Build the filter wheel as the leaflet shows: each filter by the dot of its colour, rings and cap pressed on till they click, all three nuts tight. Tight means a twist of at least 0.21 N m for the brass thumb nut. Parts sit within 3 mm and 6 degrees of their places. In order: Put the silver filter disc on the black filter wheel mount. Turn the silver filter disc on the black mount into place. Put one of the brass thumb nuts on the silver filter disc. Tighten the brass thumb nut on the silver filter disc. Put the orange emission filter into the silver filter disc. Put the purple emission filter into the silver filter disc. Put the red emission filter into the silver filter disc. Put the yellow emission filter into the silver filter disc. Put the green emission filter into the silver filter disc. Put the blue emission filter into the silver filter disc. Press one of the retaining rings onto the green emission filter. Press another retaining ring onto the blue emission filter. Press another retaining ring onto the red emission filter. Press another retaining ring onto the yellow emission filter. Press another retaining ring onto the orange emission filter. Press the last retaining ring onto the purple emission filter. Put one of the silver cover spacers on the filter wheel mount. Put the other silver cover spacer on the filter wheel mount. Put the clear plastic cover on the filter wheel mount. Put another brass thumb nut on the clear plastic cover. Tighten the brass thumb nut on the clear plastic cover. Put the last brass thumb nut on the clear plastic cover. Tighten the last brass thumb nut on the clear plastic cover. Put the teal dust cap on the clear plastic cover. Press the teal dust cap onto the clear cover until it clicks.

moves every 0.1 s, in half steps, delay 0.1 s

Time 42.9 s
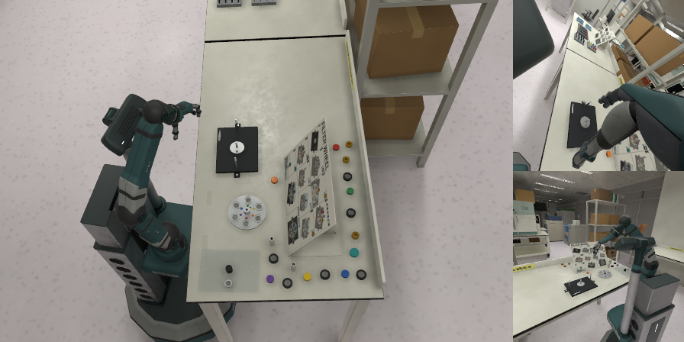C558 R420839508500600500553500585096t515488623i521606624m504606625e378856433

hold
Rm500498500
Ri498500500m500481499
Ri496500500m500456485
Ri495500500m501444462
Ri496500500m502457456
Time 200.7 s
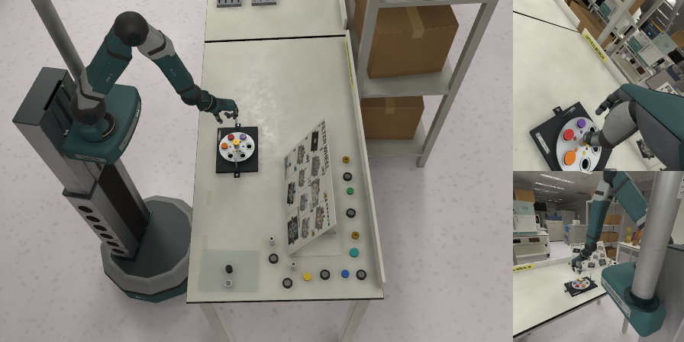C558 R451877542500600500595500530025t515519624i515574625m506544574e397741520

B500500490
B500500482
B500500475
B500500468
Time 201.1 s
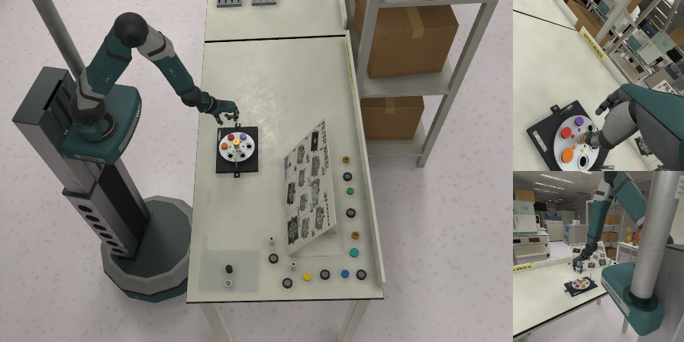C558 R452877539500600500596500528025t515519624i515574625m506544574e397741519

R499500498 B500500461
B500500454
R501500497 B500500448
B500500442
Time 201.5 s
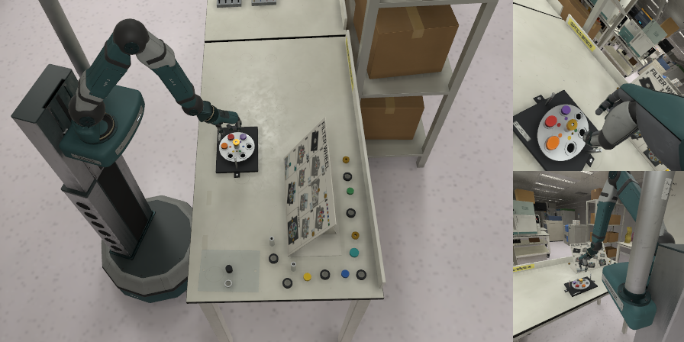C558 R455877525500600500598500517025t515519624i515574625m506544574e398741511

B500500437
B500500432
B500500427
B500500423
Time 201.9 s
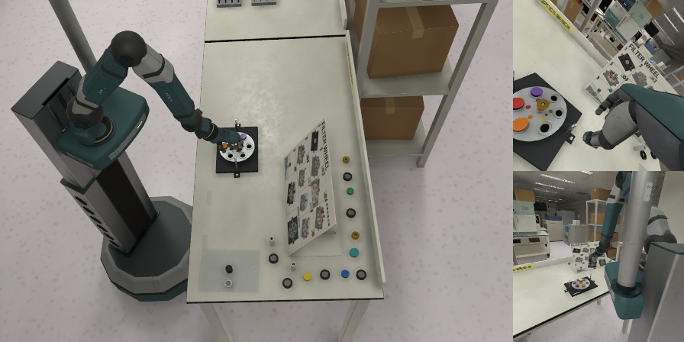C558 R456877502500600500600500499025t515519624i515574625m506544574e398741499

R499500498 B500500420
B500500417
R499500498 B500500416
B500500414
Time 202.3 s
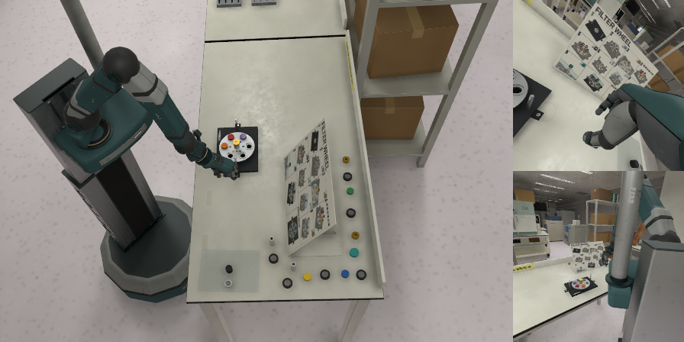C558 R450877469500600500596500473025t515519624i515574625m506544574e393741480

B500500413
B500500412
B500500413
B500500414
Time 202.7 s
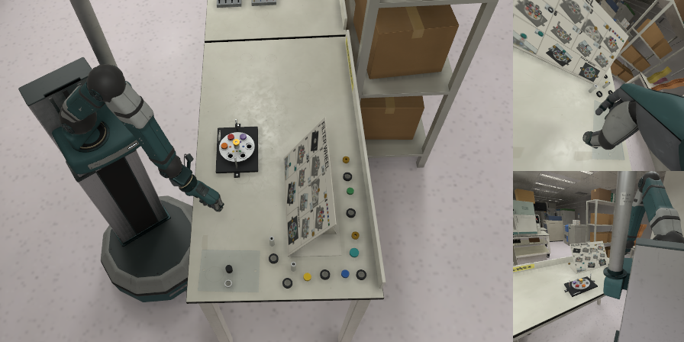C558 R439877444500600500588500452025t515519624i515574625m506544574e386741468

R499500498499502498500 B500500416
B500500418
R498500501500500500500 B500500421
B500500425
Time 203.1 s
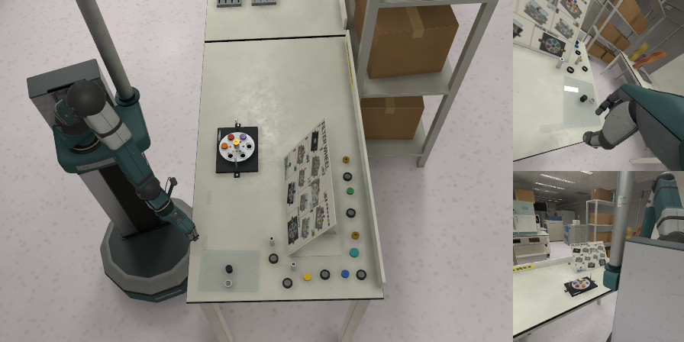C558 R420877419500600500573500432025t515519624i515574625m506544574e375741456

B500500429
B500500434
B500500438
B500500444
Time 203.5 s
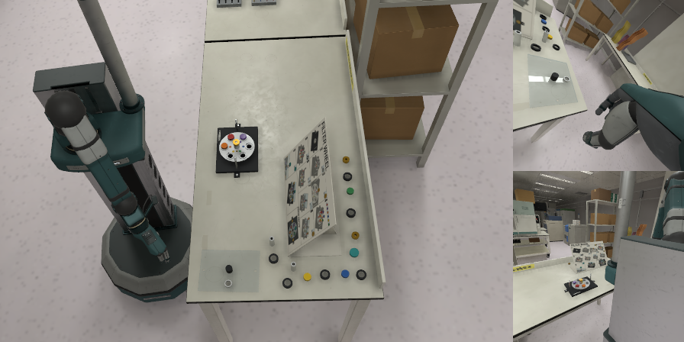C558 R397877401500600500555500417025t515519624i515574625m506544574e360741446

R500500500 B500500450
B501500457
B500500463
R502500499 B500500470
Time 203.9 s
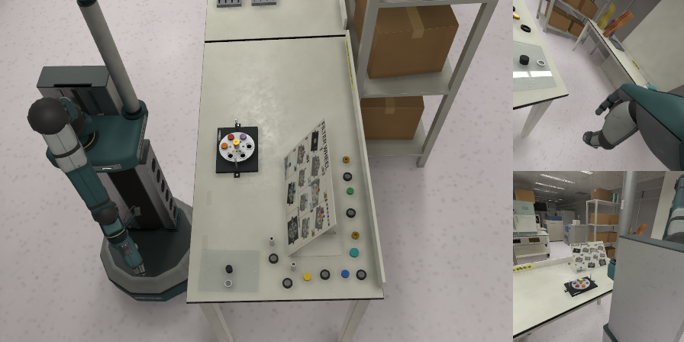C558 R383877393500600500544500410025t515519624i515574625m506544574e354741443

B500500477
B500500485
R500500500 B500500493
hold
